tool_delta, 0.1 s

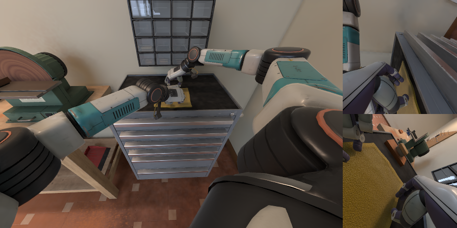R 12 336 643, -3 95 31, -100 -4 2, 28, tips 16 24 121, 23 67 123, 6 68 122, -9 31 77, -18 32 69. L 16 337 481, -7 74 67, -97 10 -22, 32, tips 15 -25 122, 23 -71 123, 6 -71 123, -9 -31 78, -18 -32 70. Camera 362, 0 66 75, 100 0 0

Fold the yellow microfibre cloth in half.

R500500500500500500497t500506499i500499500m500498500r500500499l501500501 L500500500t500500500i500499500m500500500r500500500l501500500
